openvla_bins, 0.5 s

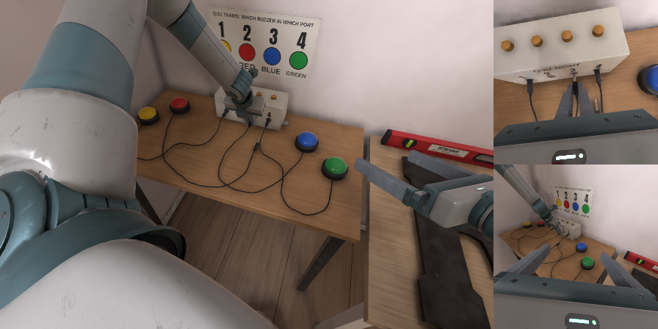R 290 -7 473, -29 -42 86, 96 -12 26, 128. L 16 -168 902, 16 23 96, 94 25 -22, 13. Base. Camera 640, 0 -64 -77

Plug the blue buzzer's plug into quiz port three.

128 128 128 128 128 128 255 134 115 139 128 127 128 0 128 128 128
